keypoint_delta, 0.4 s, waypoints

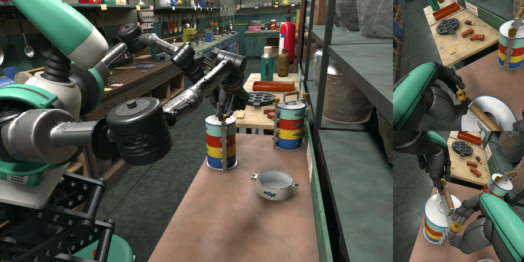R 71 295 839, -27 95 16, 52 0 85, 24, tips 15 27 124, 24 65 126, 6 66 125, -10 40 66, -21 39 59. L 57 295 965, 29 95 -11, -34 0 -94, 24, tips 15 -27 124, 24 -67 125, 6 -66 125, -10 -40 66, -22 -40 59. Base. Camera 507, -2 38 92, 100 6 0

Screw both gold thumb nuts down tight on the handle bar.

R492500493513500532516501500t500506500i500494500m500494500r500501500l500500500 L517501520451500486482500440t500495500i500504500m500501500l500500500 B500500501
